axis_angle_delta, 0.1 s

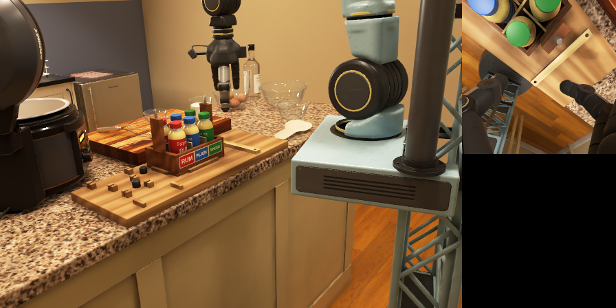R 475 -118 199, 2 -2 -100, 38 -92 2, 75, tips 0 -58 176, 30 123 158, 0 41 171, -30 124 157. Camera -44 982 470, 40 -85 -34, -91 -41 -5

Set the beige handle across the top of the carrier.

position: -2.1 -2.3 -3.0; rotation: -0.04 0.01 -1.00 14.5; gripper: 5.9; thumb: 0.0 0.9 -0.1; index: 0.0 0.2 -0.2; middle: 0.0 -0.9 -1.1; ring: 0.0 0.0 0.0
